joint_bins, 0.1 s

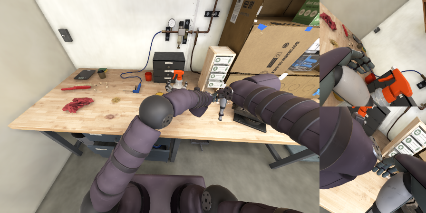R joints 14 -20 19 128 -23 36 13, 448 -293 252, 0 0 -100, 100 0 0, 114, tips 15 -24 137, 21 109 141, 4 109 141, -13 110 136, -28 111 118. L joints -54 56 -12 78 81 -82 30, 683 -108 260, 100 -8 0, -8 -100 0, 98, tips 15 14 140, 21 -98 141, 4 -98 140, -12 -99 136, -27 -101 121. Torso joints 431. Camera 52 0 677, 69 2 -72, 2 -100 0

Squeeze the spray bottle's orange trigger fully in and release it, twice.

128 128 128 128 128 128 128 255 128 128 128 128 128 128 128 128 128 128 128 128 128 128 128 131 130 128 122 127 131 125 202 128 126 128 128 131 128 128 131 128 128 131 128 129 130 128 128
